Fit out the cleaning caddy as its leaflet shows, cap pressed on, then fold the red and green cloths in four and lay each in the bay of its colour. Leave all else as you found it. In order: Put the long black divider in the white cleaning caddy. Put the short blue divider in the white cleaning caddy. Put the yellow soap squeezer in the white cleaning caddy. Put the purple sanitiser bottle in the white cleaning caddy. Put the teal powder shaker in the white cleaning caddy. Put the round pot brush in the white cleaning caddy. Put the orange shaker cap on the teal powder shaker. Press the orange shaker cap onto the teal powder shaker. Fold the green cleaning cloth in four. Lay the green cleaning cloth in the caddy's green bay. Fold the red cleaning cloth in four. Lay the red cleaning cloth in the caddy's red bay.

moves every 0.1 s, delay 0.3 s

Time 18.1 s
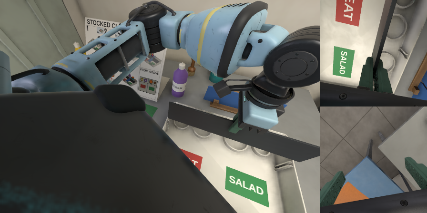C552 R625551191500600500438500579110e586505125 L553581294500600500537500593005e495534344 E552552

L500502500
L500504499500500499500
L499505499
L499505499499499499500
L499506499499499499500
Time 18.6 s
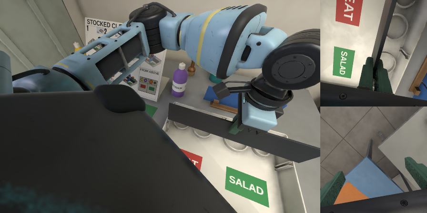C552 R625551191500600500438500579110e586505125 L553582294501600500537500593005e495535344 E552552

L499505500
L499504500
L498503501
L498503501
L499504500500500501500
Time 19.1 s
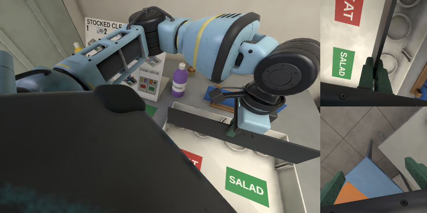C552 R625551191500600500438500579110e586505125 L552585293502600499536500593005e494537345 E552552

L500504500
L501505499501500501500
L501505499
hold
L500500500
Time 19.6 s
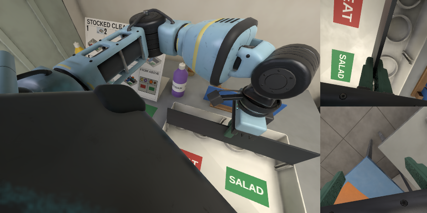C552 R625551191500600500438500579110e586505125 L552587294501600499536500593005e494538345 E552552

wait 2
L500508500
L500517500
L500521500
L500520500
L500517500
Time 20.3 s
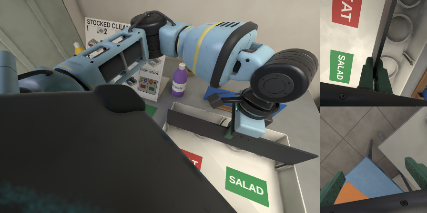C552 R625551191500600500438500579110e586505125 L552589293500600500536500593005e495539344 E552552

L500514500
L500510500500500501500
L500507500
hold
L500501500500500500518
